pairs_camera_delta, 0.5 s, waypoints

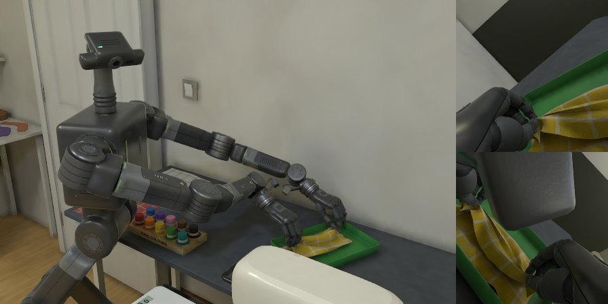R 206 292 1478, 20 96 18, 74 -2 -67, 0, tips 16 54 122, 21 67 125, 4 63 124, -13 61 121, -28 63 109. L 363 260 1554, 28 96 8, -68 13 72, 0, tips 20 -59 118, 20 -70 125, 4 -51 122, -13 -59 121, -27 -61 109. Base. Camera 831, 0 -94 -35

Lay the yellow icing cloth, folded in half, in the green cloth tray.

R: position x=+3 y=+16 z=+1 thumb thumb_x=+3 thumb_y=+25 thumb_z=-15 index index_x=+0 index_y=-17 index_z=-5 middle middle_x=+1 middle_y=-7 middle_z=-3 ring ring_x=+0 ring_y=+0 ring_z=+0 little little_x=+0 little_y=+1 little_z=+0 | L: position x=+2 y=+17 z=+1 rotation rx=+0.1 ry=-0.2 rz=+0.5 thumb thumb_x=-1 thumb_y=-15 thumb_z=-10 index index_x=+0 index_y=+16 index_z=-4 middle middle_x=+0 middle_y=+3 middle_z=-2 ring ring_x=+0 ring_y=+0 ring_z=+0 little little_x=+0 little_y=+0 little_z=+0 | base forward=+0 left=+0 turn_left=+0.0
